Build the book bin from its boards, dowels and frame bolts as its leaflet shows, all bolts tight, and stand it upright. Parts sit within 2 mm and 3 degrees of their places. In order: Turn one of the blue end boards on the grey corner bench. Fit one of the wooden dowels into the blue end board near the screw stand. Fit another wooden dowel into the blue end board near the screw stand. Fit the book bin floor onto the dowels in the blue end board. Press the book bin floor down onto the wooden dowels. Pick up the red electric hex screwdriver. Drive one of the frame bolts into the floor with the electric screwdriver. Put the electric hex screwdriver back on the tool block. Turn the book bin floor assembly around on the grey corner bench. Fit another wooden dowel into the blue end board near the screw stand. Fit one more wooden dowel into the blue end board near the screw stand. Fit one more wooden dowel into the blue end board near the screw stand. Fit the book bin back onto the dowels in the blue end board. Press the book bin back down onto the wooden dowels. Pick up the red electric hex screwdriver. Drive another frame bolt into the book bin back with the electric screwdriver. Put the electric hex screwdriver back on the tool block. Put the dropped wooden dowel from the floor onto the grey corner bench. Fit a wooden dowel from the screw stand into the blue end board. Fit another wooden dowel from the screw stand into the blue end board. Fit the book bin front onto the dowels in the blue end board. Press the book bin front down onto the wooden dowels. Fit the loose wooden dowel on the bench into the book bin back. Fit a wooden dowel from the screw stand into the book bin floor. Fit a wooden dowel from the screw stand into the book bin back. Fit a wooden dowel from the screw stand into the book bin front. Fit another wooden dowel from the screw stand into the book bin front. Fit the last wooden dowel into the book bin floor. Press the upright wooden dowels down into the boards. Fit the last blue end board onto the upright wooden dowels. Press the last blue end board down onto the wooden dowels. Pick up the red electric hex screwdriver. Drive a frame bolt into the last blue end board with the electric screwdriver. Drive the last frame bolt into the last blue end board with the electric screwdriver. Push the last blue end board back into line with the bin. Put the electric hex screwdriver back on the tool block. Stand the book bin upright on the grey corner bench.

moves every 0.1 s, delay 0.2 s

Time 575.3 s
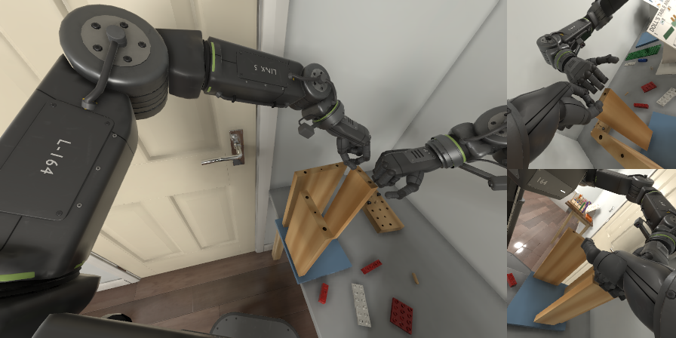C547 R571584313479598501402479504000t562572557i517535553m505534554r492531549l483532545e629554246 L557577328520598494406521528000t532451595i519456591m505466554r492469550l482469546e462521310

Lt500508504i500497502
Lt500508503i500497501
Lt500508503i500497502
Lt500509502i500497501
Lt500509502i500497501
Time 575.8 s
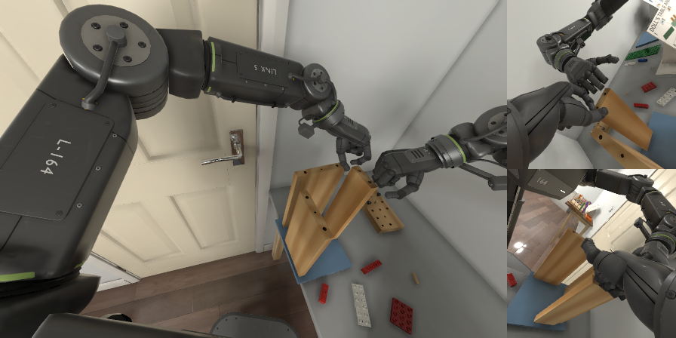C547 R571584313479598501402479504000t562572557i517535553m505534554r492531549l483532545e629554246 L557577328520598494406521528000t532464603i519451594m505466554r492469550l482469546e462521310

Lt500509502i499497501
Lt500509501i499497501
Lt500509501i500502500
Lt500509501i500503499
Lt500509501
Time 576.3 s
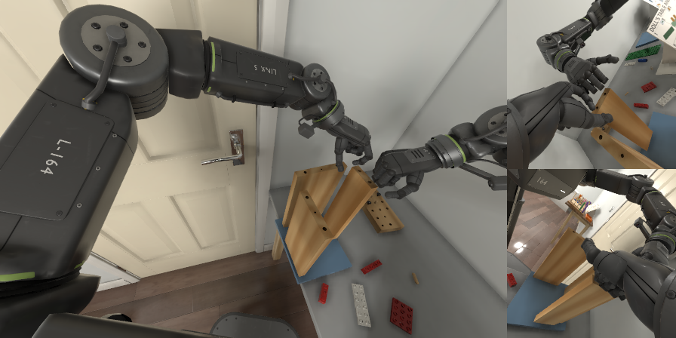C547 R571584313479598501402479504000t562572557i517535553m505534554r492531549l483532545e629554246 L557577328520598494406521528008t532477606i518447596m505466554r492469550l482469546e462521310

Lt500509500i500503499
Lt501505499i500503498
Lt502502499
Lt501505499i500503498
Lt501508499i500503498
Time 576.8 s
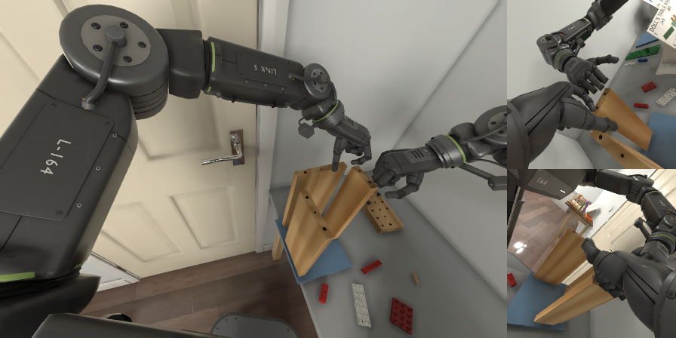C547 R571584313479598501402479504000t562572557i517535553m505534554r492531549l483532545e629554246 L557577328520598494406521528019t533490606i518451594m505466554r492469550l482469546e462521310

Lt501508499
Lt501508499i500503498
Lt501506499i500503498
Lt501504499
Lt503502499i500503498
